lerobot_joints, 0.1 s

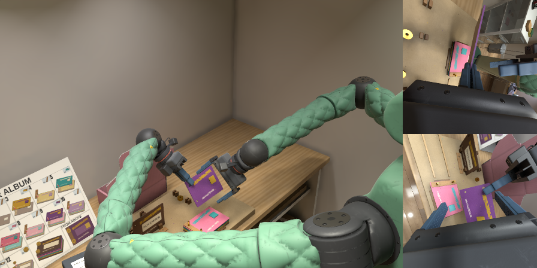R joints 90 21 -100 118 -134 56 -3, 675 199 1027, 47 51 -72, 73 23 64, 110. L joints 68 50 -69 93 -63 94 -22, 750 240 1010, -43 -50 -75, -76 -24 60, 3. Torso joints 717. Camera -368 818 1942, 75 -42 -51, -50 -87 -2
{"right_j1.pos": 90.1, "right_j2.pos": 21.2, "right_j3.pos": -99.8, "right_j4.pos": 117.7, "right_j5.pos": -134.3, "right_j6.pos": 56.4, "right_j7.pos": -2.7, "right_grip.pos": 100, "left_j1.pos": 68.3, "left_j2.pos": 49.8, "left_j3.pos": -68.6, "left_j4.pos": 93.1, "left_j5.pos": -62.7, "left_j6.pos": 94.4, "left_j7.pos": -22.3, "left_grip.pos": 2, "t1.pos": 716.7}

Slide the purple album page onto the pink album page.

{"right_j1.pos": 90.2, "right_j2.pos": 21.2, "right_j3.pos": -99.7, "right_j4.pos": 117.7, "right_j5.pos": -134.2, "right_j6.pos": 56.5, "right_j7.pos": -2.7, "right_grip.pos": 100, "left_j1.pos": 68.2, "left_j2.pos": 50.2, "left_j3.pos": -69.3, "left_j4.pos": 92.0, "left_j5.pos": -56.2, "left_j6.pos": 97.4, "left_j7.pos": -20.8, "left_grip.pos": 0, "t1.pos": 715.5}
